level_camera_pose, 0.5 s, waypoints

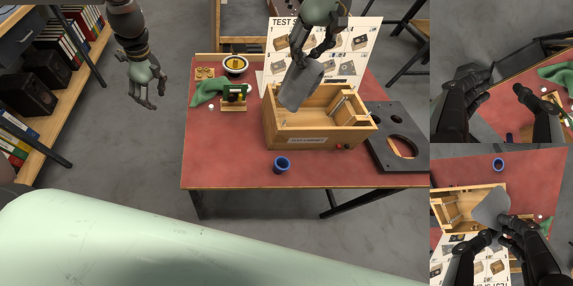R 220 283 429, -1 100 0, -100 -1 -1, 5, tips 0 -16 145, 23 2 146, 0 8 147, -23 -1 145. L -195 434 445, -1 100 0, 56 1 83, 40, tips 0 30 145, 23 -28 146, 0 -28 146, -23 -28 147. Base. Camera 1404, 0 85 53, 100 0 0
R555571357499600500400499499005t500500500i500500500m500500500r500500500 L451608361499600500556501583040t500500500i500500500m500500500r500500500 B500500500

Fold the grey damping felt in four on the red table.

R576572361497600501400497501000t500506498i500499499m500495498
